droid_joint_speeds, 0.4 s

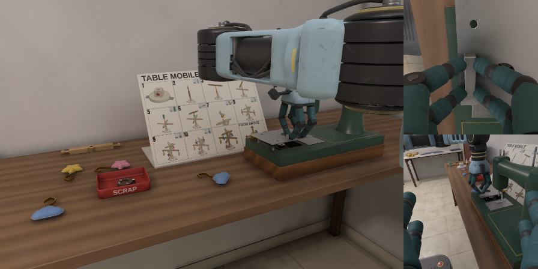R joints -7 44 39 102 -45 99 -147, 369 -337 265, 19 98 -7, 98 -20 -9, 112, tips 19 -66 131, 19 66 131, -19 66 131, -19 -66 131. L joints 90 20 -90 89 91 -90 -108, 474 29 119, -2 0 -100, 100 7 -2, 5, tips 18 9 130, 19 -11 131, -19 -11 131, -19 10 131. Torso joints 614. Camera -162 516 370, 90 -31 -31, -33 -94 -2

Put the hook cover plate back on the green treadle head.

[0.00, 0.00, 0.00, 0.00, 0.00, 0.00, 0.00, 0.00, 0.000, 0.000, 0.000, 0.000, 0.000, 0.000, 0.000, 0.000, 0.000, 0.000, 0.000, 0.000, 0.00, -0.01, -0.01, -0.03, 0.00, 0.01, -0.02, 1.00, 0.000, 0.000, 0.000, 0.000, 0.000, 0.000, 0.000, 0.000, 0.000, 0.000, 0.000, 0.000, 0.000]
